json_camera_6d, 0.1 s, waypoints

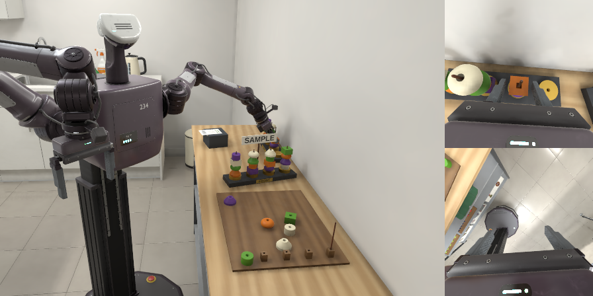R -314 81 775, -4 92 39, -62 28 -73, 110. L 275 -50 1746, 54 75 39, 12 39 -91, 55. Base. Camera 702, 3 -92 -38
{"right": {"position": [-0.314, 0.081, 0.775], "rotation": [0.781, 0.266, -0.565, -0.624, 0.282, -0.729], "gripper": 0.110}, "left": {"position": [0.275, -0.050, 1.746], "rotation": [0.831, -0.543, -0.120, 0.120, 0.386, -0.915], "gripper": 0.055}, "base": [0.000, 0.000, 0.000]}

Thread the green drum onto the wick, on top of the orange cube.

{"right": {"position": [-0.314, 0.082, 0.775], "rotation": [0.781, 0.266, -0.565, -0.624, 0.283, -0.729], "gripper": 0.110}, "left": {"position": [0.275, -0.061, 1.741], "rotation": [0.832, -0.539, -0.130, 0.108, 0.387, -0.916], "gripper": 0.055}, "base": [0.000, 0.000, 0.000]}
